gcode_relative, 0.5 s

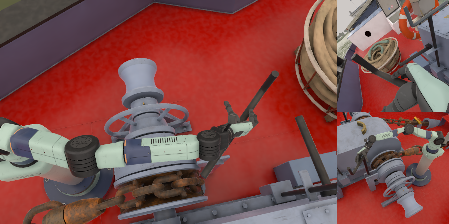R 893 -79 983, 32 85 -41, 86 -44 -24, 88, tips 15 -10 124, 18 89 128, 9 98 125, -13 104 122, -28 102 103. Camera 562 -376 1865, 7 36 -93, 98 -20 0

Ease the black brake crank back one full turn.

G91 G1 X3.2 Y-1.5 Z1.7 A0.0 B0.0 C0.0 S78.4
M100 (index) 3.7 9.9 -2.2
M100 (middle) -2.3 6.0 1.6
